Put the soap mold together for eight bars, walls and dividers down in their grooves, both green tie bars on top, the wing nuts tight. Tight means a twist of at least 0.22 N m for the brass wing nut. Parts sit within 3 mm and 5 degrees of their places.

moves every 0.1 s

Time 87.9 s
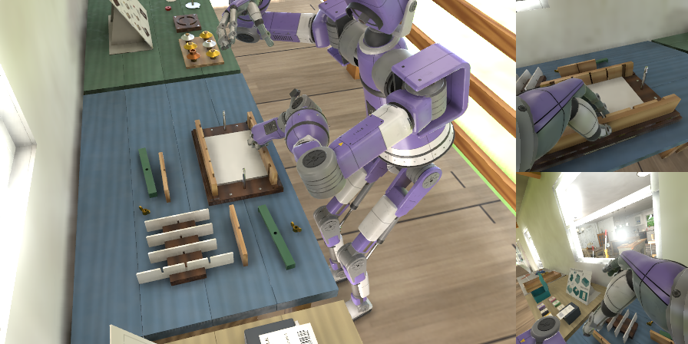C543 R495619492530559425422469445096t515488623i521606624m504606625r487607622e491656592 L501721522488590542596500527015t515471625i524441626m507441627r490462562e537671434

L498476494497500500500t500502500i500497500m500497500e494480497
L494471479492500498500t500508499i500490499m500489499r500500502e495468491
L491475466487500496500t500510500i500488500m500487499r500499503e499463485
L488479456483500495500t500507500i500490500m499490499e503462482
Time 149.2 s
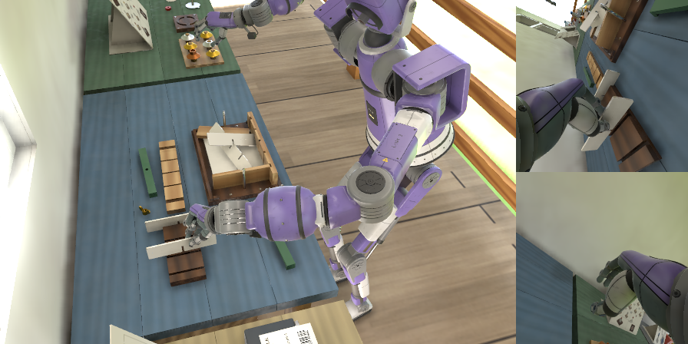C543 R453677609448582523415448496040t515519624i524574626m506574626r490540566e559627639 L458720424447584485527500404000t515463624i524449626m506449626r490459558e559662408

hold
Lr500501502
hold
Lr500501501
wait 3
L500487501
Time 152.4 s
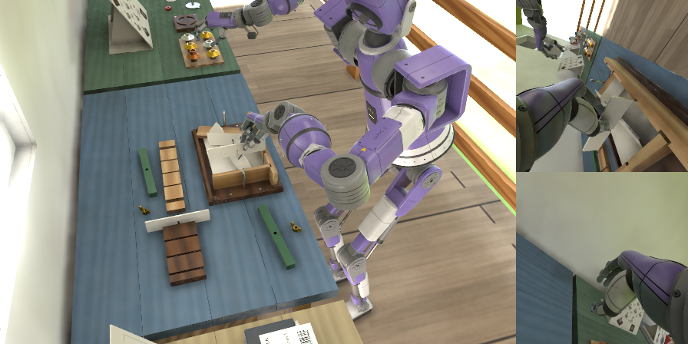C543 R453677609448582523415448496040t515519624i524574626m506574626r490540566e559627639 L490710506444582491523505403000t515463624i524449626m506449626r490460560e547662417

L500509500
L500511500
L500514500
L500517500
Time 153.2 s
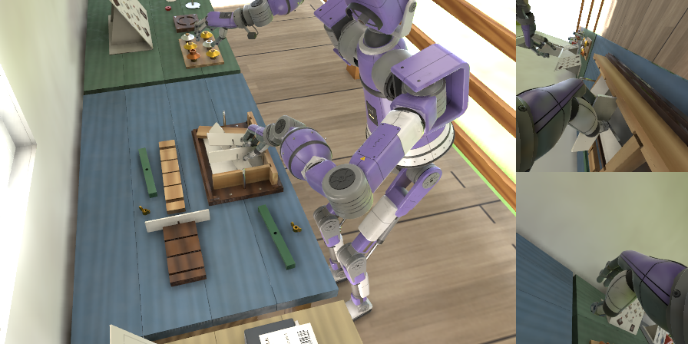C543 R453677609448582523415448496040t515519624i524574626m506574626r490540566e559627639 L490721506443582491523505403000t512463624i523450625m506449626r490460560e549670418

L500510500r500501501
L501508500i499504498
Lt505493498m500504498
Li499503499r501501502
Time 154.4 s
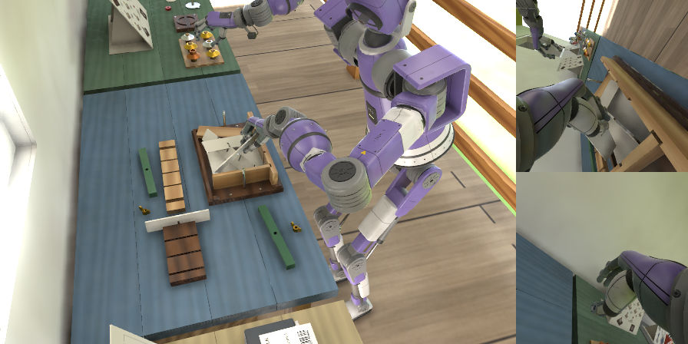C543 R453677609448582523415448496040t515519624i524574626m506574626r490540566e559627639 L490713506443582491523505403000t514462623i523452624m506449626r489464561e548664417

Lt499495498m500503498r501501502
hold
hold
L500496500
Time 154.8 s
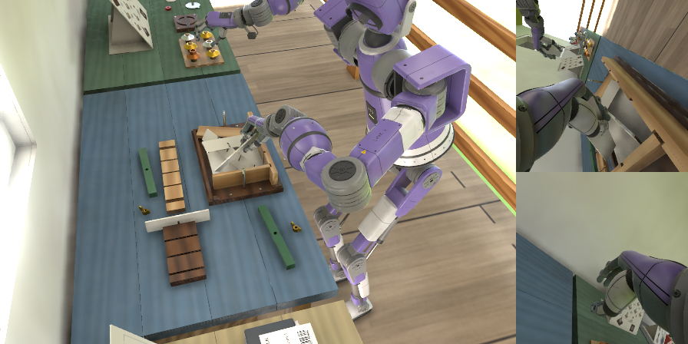C543 R453677609448582523415448496040t515519624i524574626m506574626r490540566e559627639 L491712506443582491523505403000t514462623i523452624m506448625r490464563e548664417

L500493500
L500491500
L500491500
L500487500
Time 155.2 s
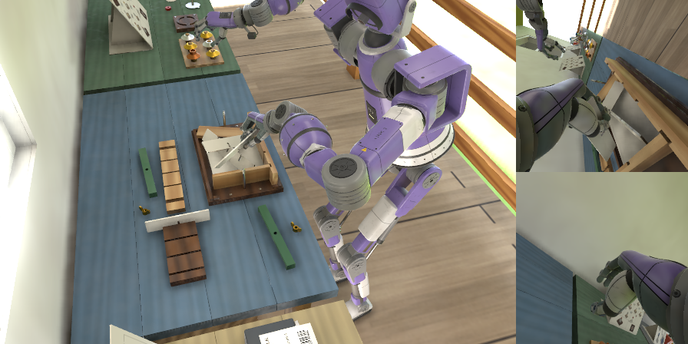C543 R453677609448582523415448496040t515519624i524574626m506574626r490540566e559627639 L491708506443582491523505403000t514462623i523452624m506448625r490464563e547662417

L500482500
L500479500
L500477500
L500477500e498480498
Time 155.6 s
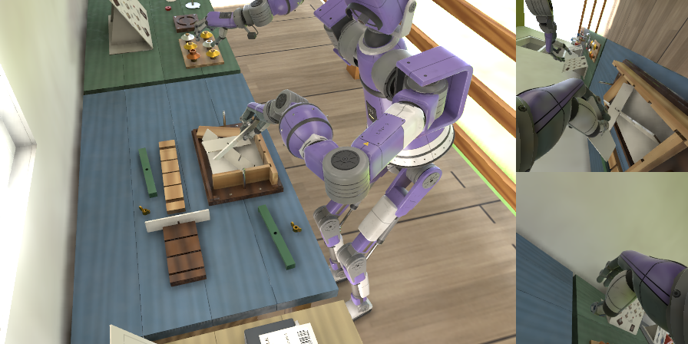C543 R453677609448582523415448496040t515519624i524574626m506574626r490540566e559627639 L491701506443582491523505403000t514462623i523452624m506448625r490464563e546656416

L500478500
L499478500
L500478500
L500478500
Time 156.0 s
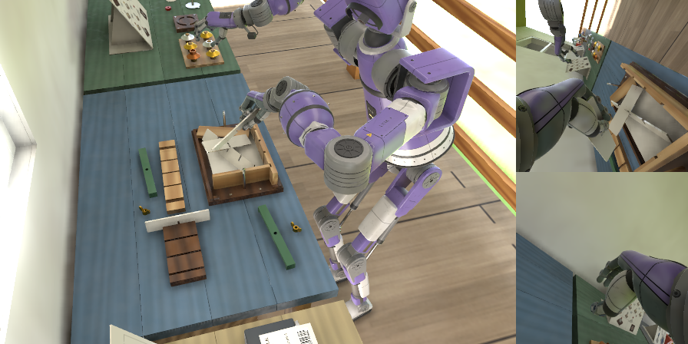C543 R453677609448582523415448496040t515519624i524574626m506574626r490540566e559627639 L490690506443582491523505403000t514462623i523452624m506448625r490464563e546648416

L500482500
L500489500
L500496500
hold
hold
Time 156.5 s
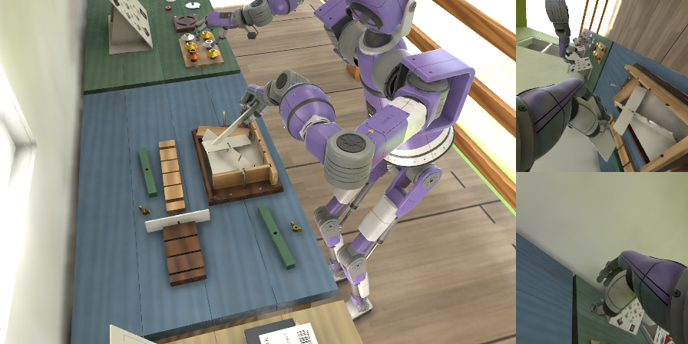C543 R453677609448582523415448496040t515519624i524574626m506574626r490540566e559627639 L490686506443582491523505403000t514462623i523452624m506448625r490464563e546645416

Rt500506500i499493500m500495500 L500487500
L499474499500499499500
Rm500495500 L497468495500494497500
Ri500497499m500498499 L494471491499488495500e498474505
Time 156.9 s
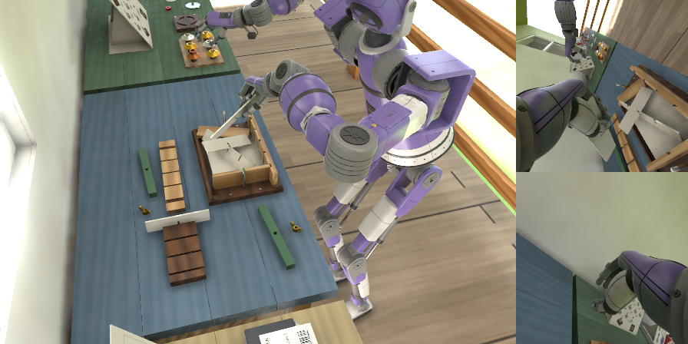C543 R453677609448582523415448496029t515524624i523567626m506569626r490540566e559627639 L490678505445583489526505404000t514462623i523452624m506448625r490464563e546639416

Rt501507499i500496499m500496499r500501498 L492480487499484494500e498476506
Rt500502500i500501500m500499500r500501500 L491488486499483493500e497482507
L490493485499483492500
R499500498r500500501 L490494485499483492500
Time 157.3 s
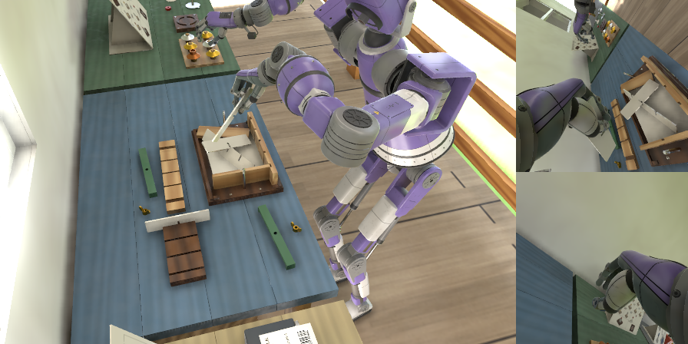C543 R453677609448582523415448496024t515528624i523567626m506567625r490541566e559627639 L487672499458588477548500412000t514462623i523452624m506448625r490464563e545631419

R495499488503497499500 L490494485500482492500
R491497475506494498500t500499500 L491495485501482492500
R486495462509492497500 L491495485501483493500
R483494454512490496500 L490495484501483493500
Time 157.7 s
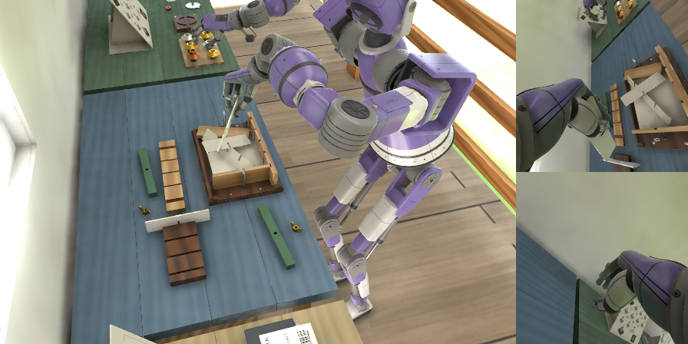C543 R450676600448582526414450486026t515526624i523567626m506567625r490541566e552629638 L484670492475592469568494427000t514462623i523452624m506448625r490464563e543628421

R483494449513488496500 L490496484502483493500
R485494448514488496500 L490497484502483493500
R486494447514488497500 L490497484503482493500
R487495448514488498500 L490497484503483493500
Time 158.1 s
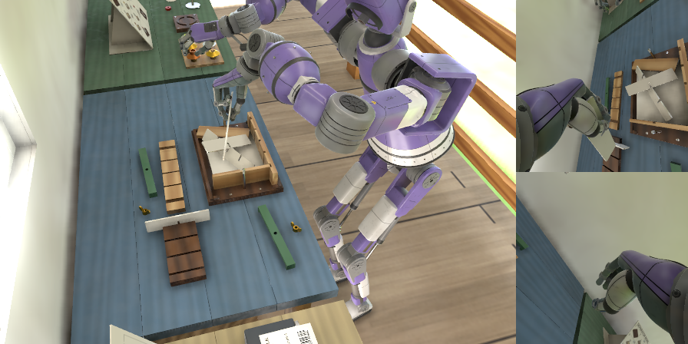C543 R444674581448579532416459465026t515526624i523567626m506567625r490541566e532641634 L481668486491594468582489444000t514462623i523452624m506448625r490464563e542627423

R489495449514488499500 L490497483503483494500e499495503
R492496449515488499500 L491497483504483494500e499495503
R494496450515488500500e459527468 L491498484505483494500e499498500
R495498450515487501500 L491500483505482494500e500500500
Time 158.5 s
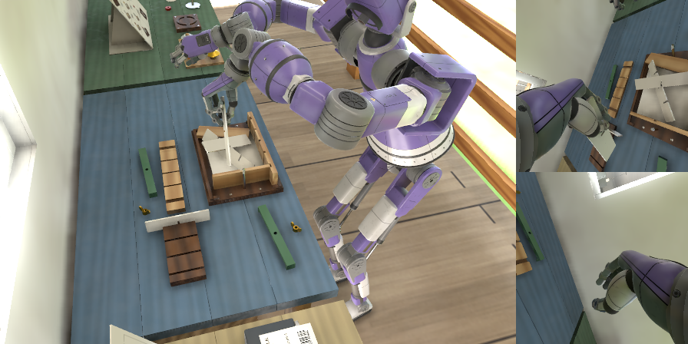C543 R440672557443572539424472441026t515526624i523567626m506567625r490541566e513656622 L477667478509596475593483468000t514462623i523452624m506448625r490464563e542626423

R496497452514488502500 L491500483505483495500
R499500452514488501500 L491500483505483495500
R501498453514488502500 L491499483506483496500
R503499453514488503500 L492500482506482496500
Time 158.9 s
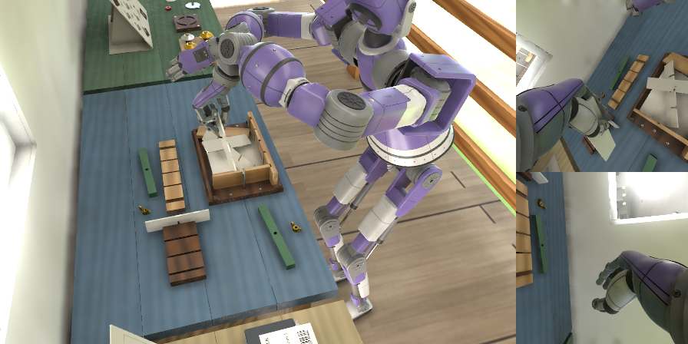C543 R439670537434562542437484424026t515526624i523567626m506567625r490541566e500662607 L474667472521597487597477490000t514462623i523452624m506448625r490464563e541626424

R504500453514488504500e479503465 L492501481507482496500
R506501455514488504500 L492501482507483497500
R508501457514488505500 L492502482507483498500
R510502457513487505500 L492502482507483498500
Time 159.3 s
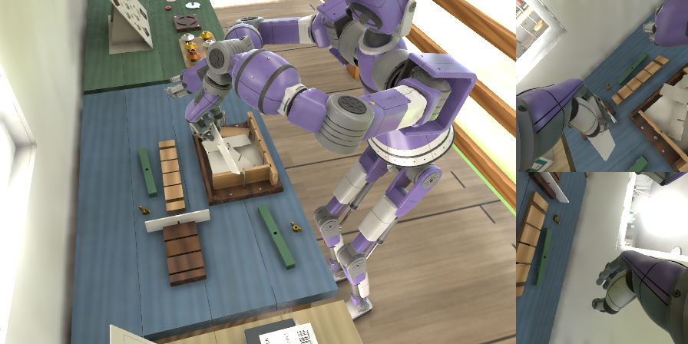C543 R442670518423548541452498412026t515526624i523567626m506567625r490541566e492663591 L471668464527596504595473512000t514462623i523452624m506448625r490464563e542628422

R511502458513487506500 L492502482507483498500
R513503458513488506500 L493503483507483498500
R515503459512488507500 L493504483507483499500
R517504459512488507500e493498471 L493503482508482500500
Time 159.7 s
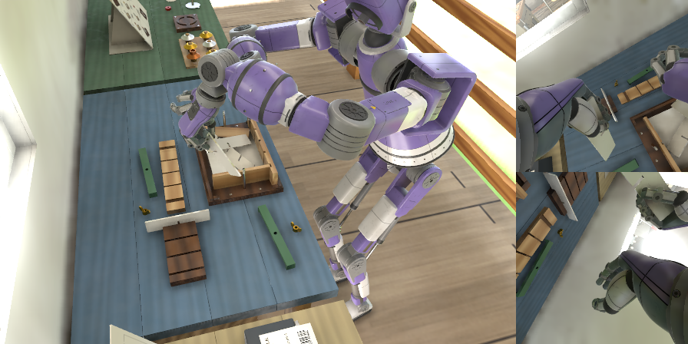C543 R447670500412533534468511406026t515526624i523567626m506567625r490541566e489664578 L468669458527594521589468532000t514462623i523452624m506448625r490464563e543630421

R518505461512488508500e494497472 L493504482508482500500
R519504461511488509500 L493504482507483500500e506502494
R522506461511487509500 L493505482507483501500
R523505462511488509500 L494504482507483502500
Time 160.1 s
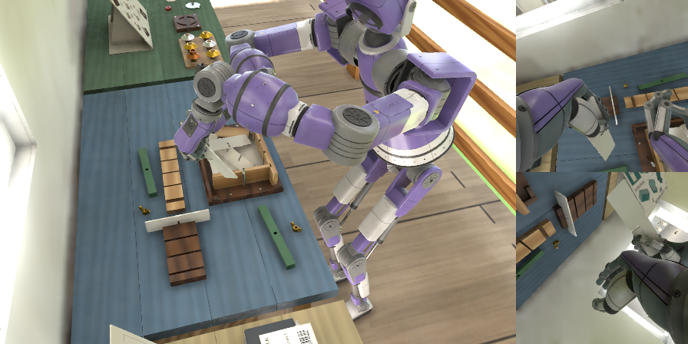C543 R455672484404517522482524405026t515526624i523567626m506567625r490541566e487664566 L465670451519591537579464550000t514462623i523452624m506448625r490464563e545631418

R525507463511488510500 L495507482508482502500
R527506464510487510500 L494506483508482502500
R528507465509487510500 L494506483507483503500
R530508465509488511500e502499472 L494506484506483503500
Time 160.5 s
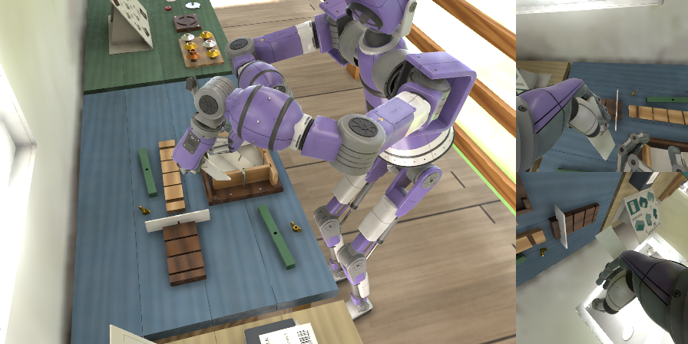C543 R466674468400500506494536407026t515526624i523567626m506567625r490541566e488665555 L462673444505587550566460564000t514462623i523452624m506448625r490464563e548635415

R532509465508488512500e503499471 L495506485505486503500
R532509466508488512500 L497504489504489502500
R533511468507488512500 L498502494503494502500
R531514472506489511500 L499501499501498501500
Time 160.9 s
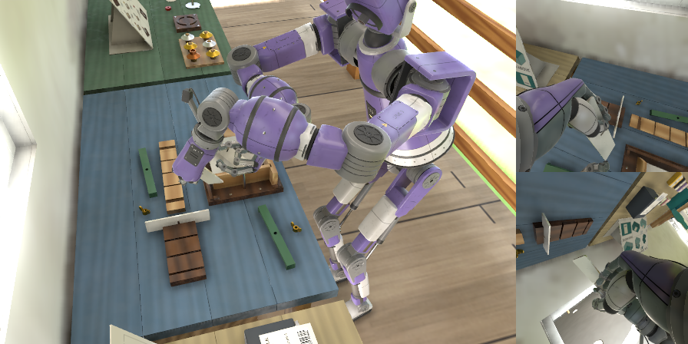C543 R480677453402482488502546411026t515526624i523567626m506567625r490541566e490666542 L460674439493583555556458571000t514462623i523452624m506448625r490464563e550637412

R523521480504492508500
R511524490502496504500
R503517497501498501500
hold
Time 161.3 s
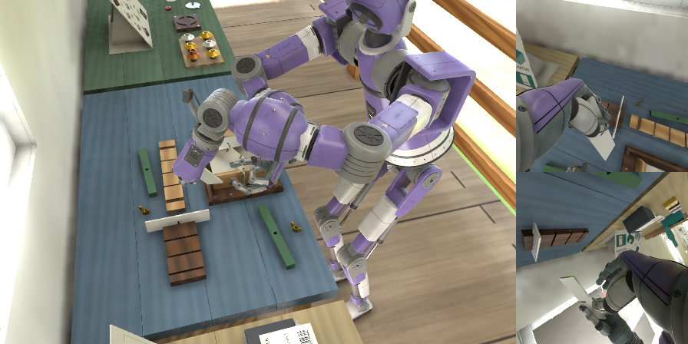C543 R486685447405475481505549413026t515526624i523567626m506567625r490541566e493670538 L460675439493583555556458571000t514462623i523452624m506448625r490464563e550637412

hold
hold
R493501499500501500500e499496500
R486502497500502500500e499495500
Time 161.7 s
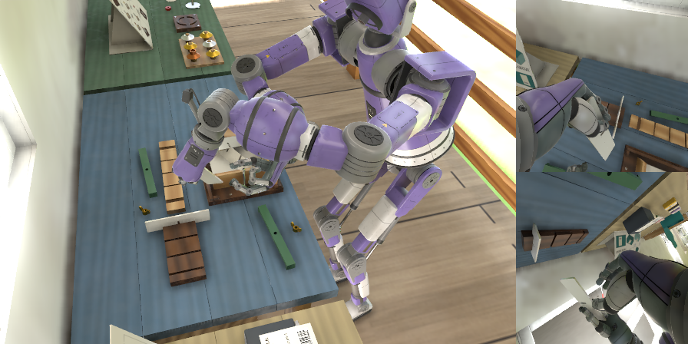C543 R485685447405476480505550413026t515526624i523567626m506567625r490541566e493670538 L460675440493583555556458571000t514462623i523452624m506448625r490464563e550637412

R481502496499502500500 L500500500
R481502497499502500500
R482501498
R484500499
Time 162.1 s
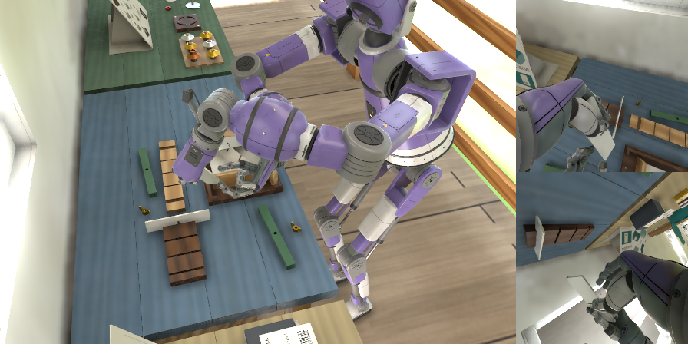C543 R478686446405475483503549413026t515526624i523567626m506567625r490541566e492669539 L460675440493583555556458571000t514462623i523452624m506448625r490464563e550637412

R485499500
R487500500
R492500500
hold
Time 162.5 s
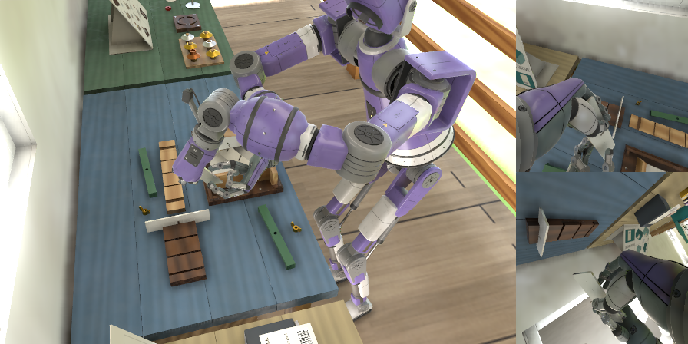C543 R472686446405475483503549413026t515526624i523567626m506567625r490541566e492668540 L460675440493583555556458571000t514462623i523452624m506448625r490464563e550637412

hold
hold
Rt500505500i500494500m500495500
hold
Rt500505500i500494500m500495500
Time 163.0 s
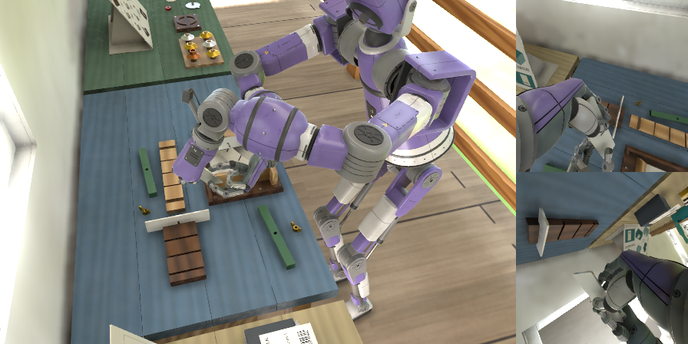C543 R472686446405475483503549413022t515528624i523565626m506565625r490541566e492668540 L460675440493583555556458571000t514462623i523452624m506448625r490464563e550637412

Rt500505500i500493500m500495500
Rt500504500i500494500m500495500
Rt500505500i500493500m500495500
Rt500505500i500493499m500495500
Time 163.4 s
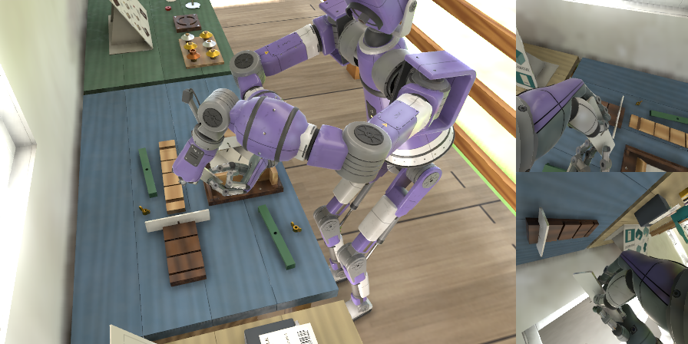C543 R472686446405475483503549413009t515534624i523557626m506559625r490541566e492668540 L460675440493583555556458571000t514462623i523452624m506448625r490464563e550637412

Rt500505500m500495500
Rt500505500m500495500
Rt500503499m500499499
Rt501508497i499495498m500498498r500500499
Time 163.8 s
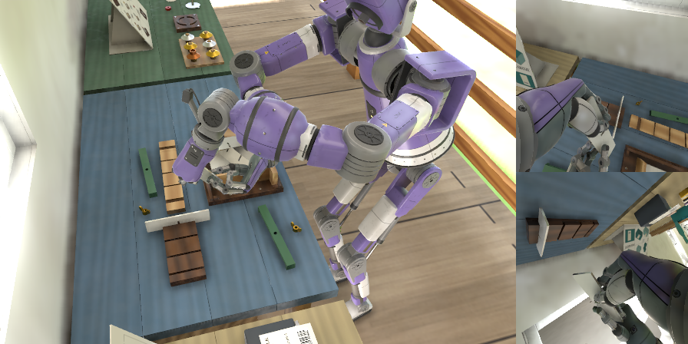C543 R472686446405475483503549413001t515537625i524553626m506554625r490541566e492668540 L460675440493583555556458571000t514462623i523452624m506448625r490464563e550637412

Rt501513495i498492497m500496497r500500497
Rt501515495i498491497m500494497
Rr500500497
Rr500500497
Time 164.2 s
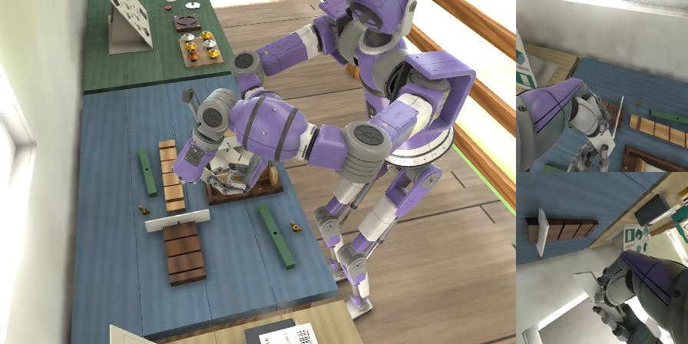C543 R472686446405475483503549413000t515538624i525552626m507553625r490541563e492668540 L460675440493583555556458571000t514462623i523452624m506448625r490464563e550637412

hold
Rr500500497
hold
Ri497491496r500501497
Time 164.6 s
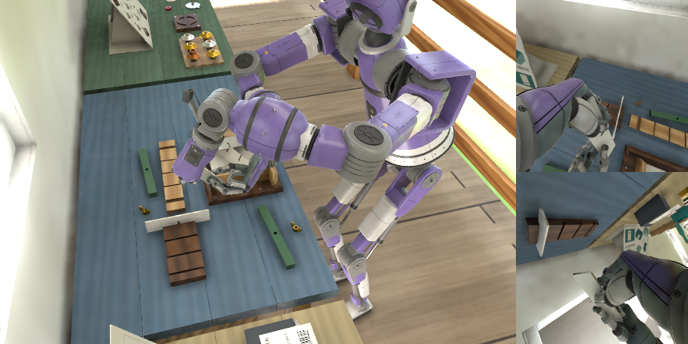C543 R472686446405475483503549413000t515538624i525552626m507553625r490541559e492668540 L460675440493583555556458571000t514462623i523452624m506448625r490464563e550637412

hold
hold
Rt502514495r500501498
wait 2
Ri498493497m499496498r499499503
Rr499499503
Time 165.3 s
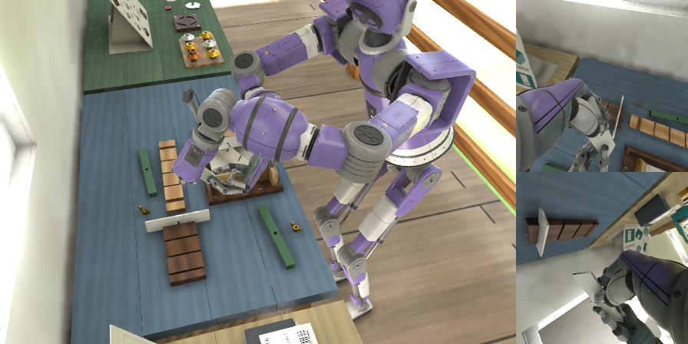C543 R472686446405475483503549413000t515539624i524553626m506553625r490542557e492668540 L460675440493583555556458571000t514462623i523452624m506448625r490464563e550637412

hold
Rm500495498r500499501
hold
Rr500499501
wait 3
Lt499497499m500502499r500500501
Lt501500500i500501500m500501500r500501500
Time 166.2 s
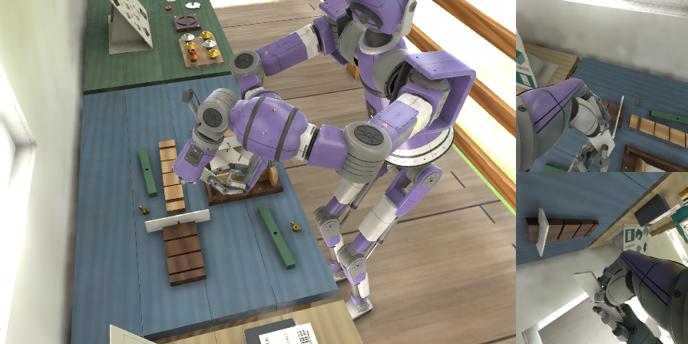C543 R472686446405475483503549413000t515539624i524553626m507553625r489540560e492668540 L460675440493583555556458571000t514462623i523452624m506448625r490464564e550637412

Lt500501500i500499500m500499500r500500499
Lt500502500i500498500m500498500r500500499
Lt499502500i500497500m500497500
Lt499503500i500496500m500497500
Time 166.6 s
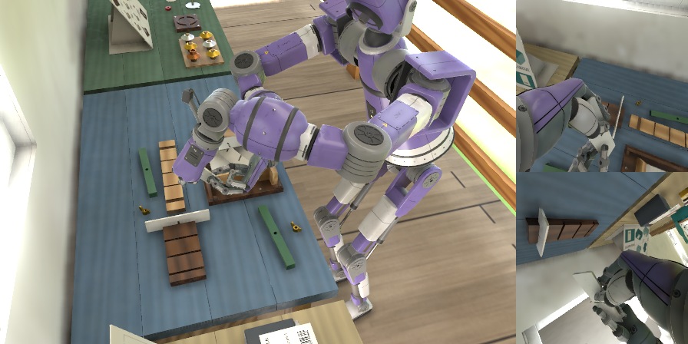C543 R472686446405475483503549413000t515539624i524553626m507553625r489540560e492668540 L460675440493583555556458571002t514464623i523450624m506446625r490465563e550637412

Lt500509501i501487501m500489500r500498502
Lt501515501i501481501m500484500r500497503
Lt501516501i500480501m500483500r500496503
Lt500510500
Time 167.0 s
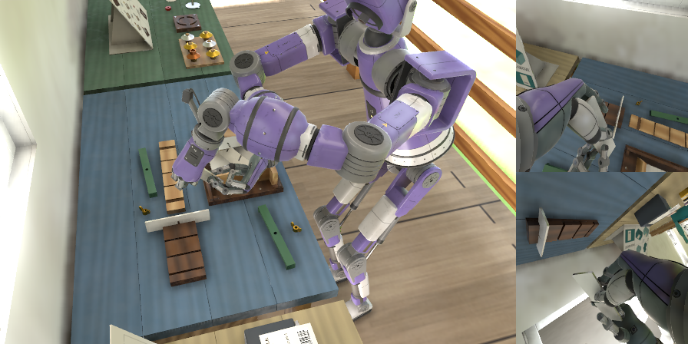C543 R472686446405475483503549413000t515539624i524553626m507554625r489540560e492668540 L460675439493583555556458571031t515477625i524432625m506431625r490462565e550637412

Lt500503500
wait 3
L500500499
hold
L500501499
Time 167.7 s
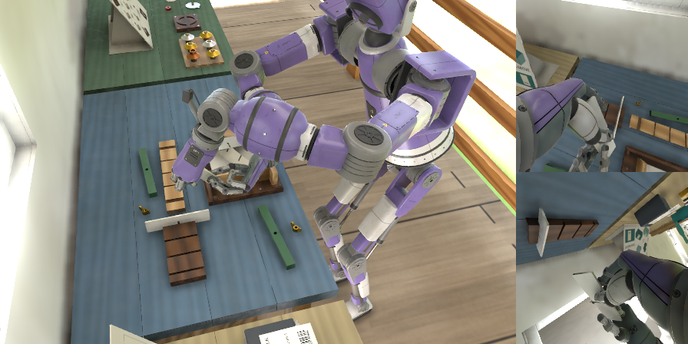C543 R472686446405475483503549413000t515539624i524553626m507554625r489540560e492668540 L460675439493583555556458571040t515481624i523426625m506426625r490460566e550637412

L500501499
R501503502 L499497497
R502508504 L497490494
R504512507 L495485492
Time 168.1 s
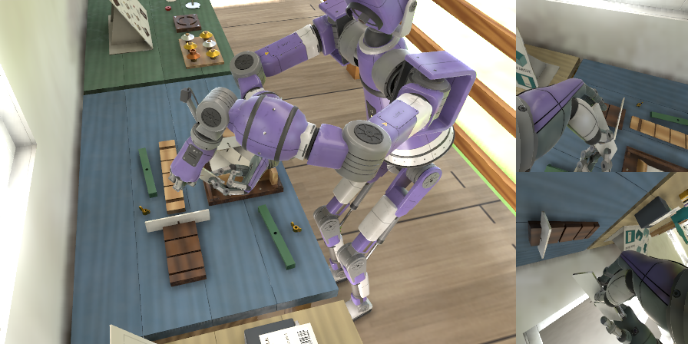C543 R473687446405475483503549413000t515539624i524553626m507554625r489540560e492669541 L460673438493583555556458571040t515481624i523426625m506426625r490460566e550636413

R504513508 L495484491
R504514508e500505504 L495484490
R504514507 L495484490
R504509505 L496489493
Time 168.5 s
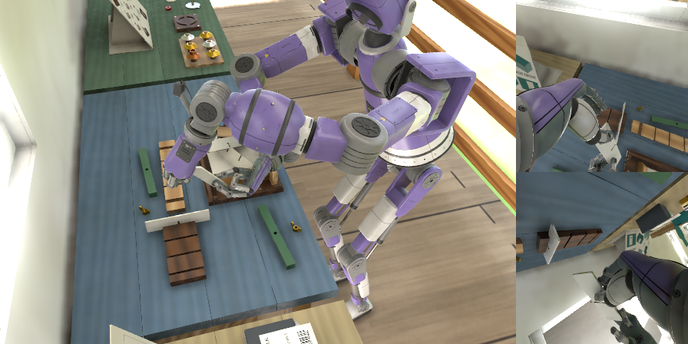C543 R475694450405475483503549413000t515539624i524553626m507554625r489540560e492671543 L457666433493583555556457571040t515481624i523426625m506426625r490460566e548634415

R502505503 L498493497
hold
L500500500
hold
L504499496499499501500e507496495
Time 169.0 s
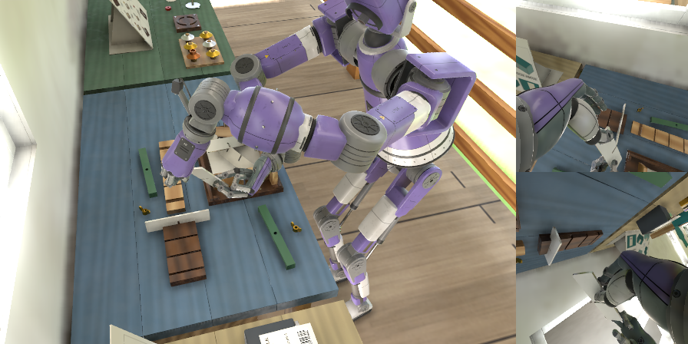C543 R475694450405475483503549413000t515539624i524553626m507554625r489540560e492672543 L457665433493583555556458571040t515481624i523426625m506426625r490460566e548633415

L513496489497498502500
L524492478495497504500
L532490471493496506500
L536490467492496507500
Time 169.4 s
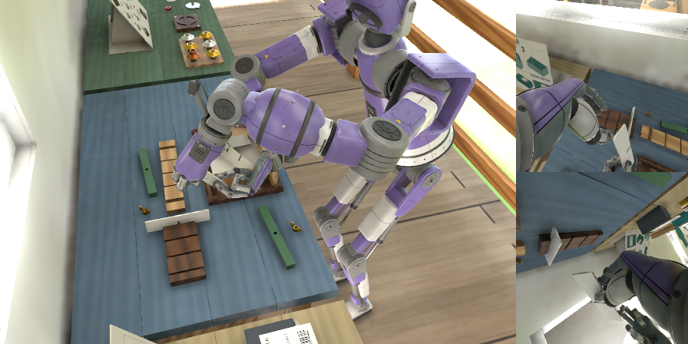C543 R475694450405475483503549413000t515539624i524553626m507554625r489540560e492672543 L466662425486586548555466576040t515481624i523426625m506426625r490460566e559632408

L538490465491495507500
R500496500500500499500 L539491465491495507500e548499479
R498488499499500496500 L539492465491495506500
R496484497498501492500 L539495466491496506500
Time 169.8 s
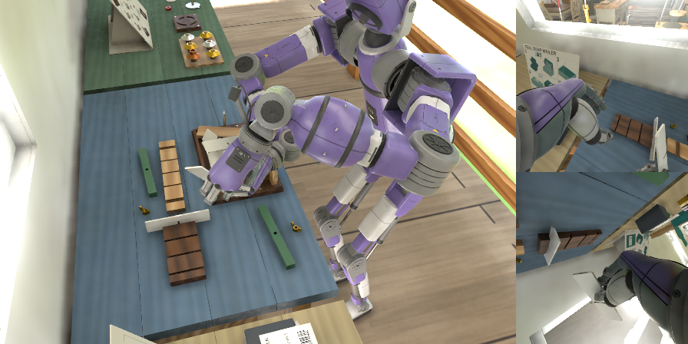C543 R475692450404477483504549413000t515539624i524553626m507554625r489540560e492671544 L482659410474590535552483584040t515481624i523426625m506426625r490460566e579632399

R493487495497502487500 L539496465491495506500
R492492493497502483500 L539498464491495506500
R491494493497502481500 L538499464491495506500
R491494493496502481500 L539501464490495506500
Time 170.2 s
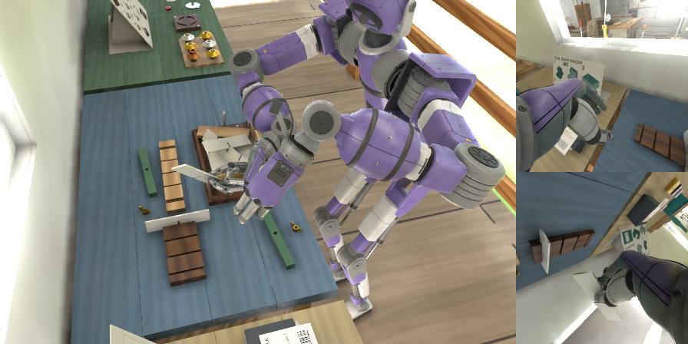C543 R471689448401499486512543411000t515539624i524553626m507554625r489540560e491668543 L498657395463591520546499589040t515481624i523426625m506426625r490460566e599637395

R491495494496502482500 L539502465490495505500
R490496494496502482500e498491500 L539503466490495505500
R490495494496502482500 L539505465490495505500
R490496493496502482500 L538507465490495505500
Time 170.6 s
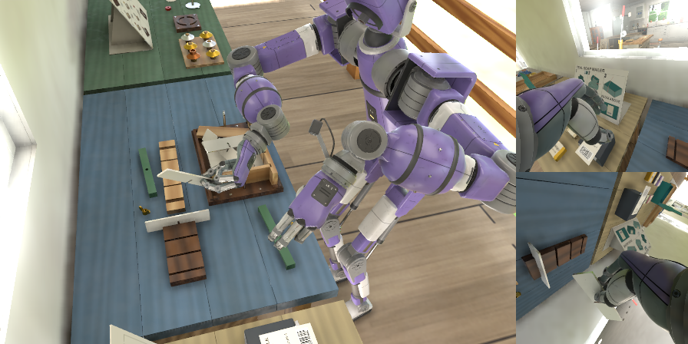C543 R468688446403521489519536408000t515539624i524553626m507554625r489540560e490665543 L512658382456590506540514591040t515481624i523426625m506426625r490460566e618642397

R490498494496502482500 L538508465490495505500
R490497494495502482500 L538510466490495505500e540511514
R490497494495502482500 L537513466489495504500e538512516
R490498494495501482500 L532519471491496504500e532511516
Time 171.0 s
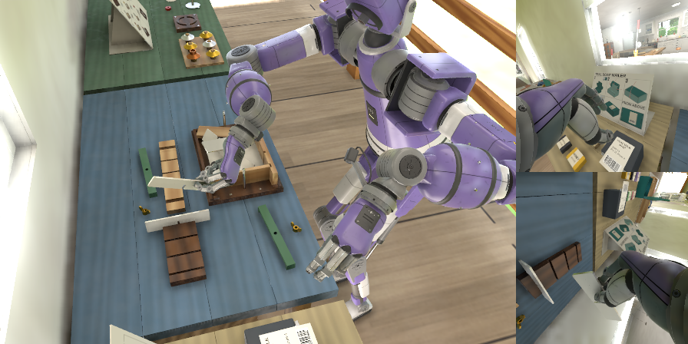C543 R464688443413548489524523406000t515539624i524553626m507554625r489540560e489664543 L530663365450586487531532589040t515481624i523426625m506426625r490460566e635647404

R489498494495501482500 L524526478493497503500
R488500494495502482500 L515531487496498502500
R489500494494502483500 L507530494
R489503494494502483500 L502522498
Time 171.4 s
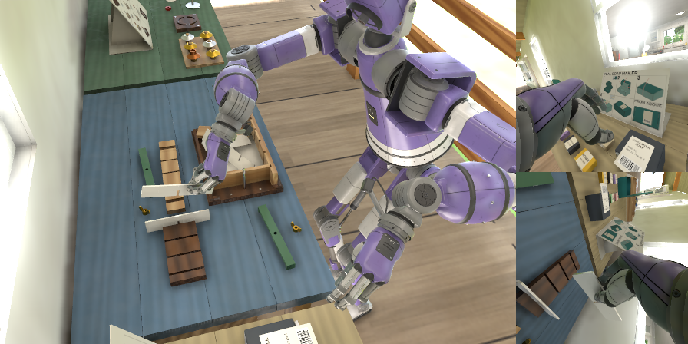C543 R460688440428568487526509404000t515539624i524553626m507554625r489540560e490663541 L537674358448583479527539588040t515481625i523426625m506426625r490460566e643649408

R489507495495502482500
R490517495496502485500
R493531497497501490500
R497540499498500495500 L500500500
